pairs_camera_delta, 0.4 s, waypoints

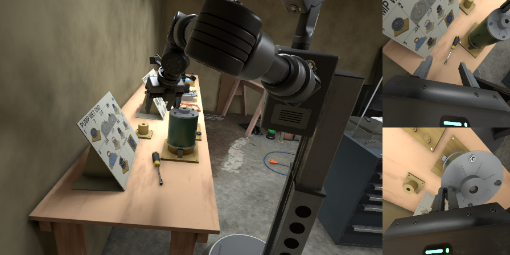R -73 -108 1152, -11 91 39, 75 33 -57, 9. L -111 -68 790, -33 60 73, 87 -10 47, 65. Base. Camera 575, 10 -92 -39

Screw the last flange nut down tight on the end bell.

R: position x=+0 y=+0 z=+0 rotation rx=-5.2 ry=+45.5 rz=+19.2 grip=-3 | L: position x=+0 y=+0 z=+0 | base forward=+0 left=+0 turn_left=+0.0
